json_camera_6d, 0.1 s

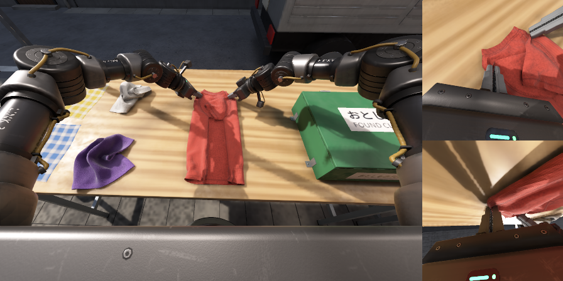R 96 -213 746, -54 8 84, -59 67 -45, 3. L -59 -219 752, 57 12 81, 53 70 -48, 3. Base. Head 0 56. Camera 1319, 0 -56 -83
{"right": {"position": [0.096, -0.213, 0.746], "rotation": [0.596, 0.740, 0.312, -0.592, 0.668, -0.452], "gripper": 0.003}, "left": {"position": [-0.059, -0.219, 0.752], "rotation": [0.626, -0.704, -0.335, 0.532, 0.700, -0.477], "gripper": 0.003}, "base": [0.000, 0.000, 0.000], "head": [-0.001, 0.975]}

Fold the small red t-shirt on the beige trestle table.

{"right": {"position": [0.097, -0.212, 0.749], "rotation": [0.596, 0.740, 0.311, -0.592, 0.667, -0.452], "gripper": 0.000}, "left": {"position": [-0.058, -0.218, 0.755], "rotation": [0.627, -0.704, -0.333, 0.532, 0.700, -0.478], "gripper": 0.000}, "base": [0.000, 0.000, 0.000], "head": [-0.001, 0.974]}
